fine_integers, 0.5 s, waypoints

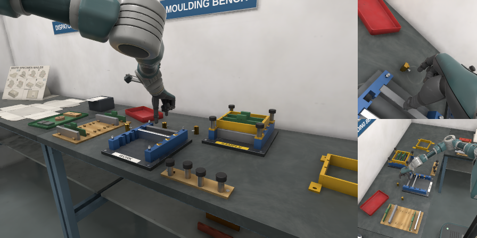R 629 -178 88, 4 4 -100, 99 15 5, 51, tips 15 1 126, 15 90 125, 6 44 75, -10 40 66, -21 39 60. Base. Camera -46 -713 347, 79 53 -30, 54 -84 -3
62894,-17835,8772,20396,23833,952,5053,1469,146,12648,1482,9015,12538,607,4384,7466,-1015,4037,6639,-2133,3889,5958,0,0,0

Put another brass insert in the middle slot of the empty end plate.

66012,-15949,8763,20399,23842,511,2804,1480,1584,12461,1477,7217,12552,604,4364,7473,-985,3998,6695,-2094,3866,5980,3,-4,-3
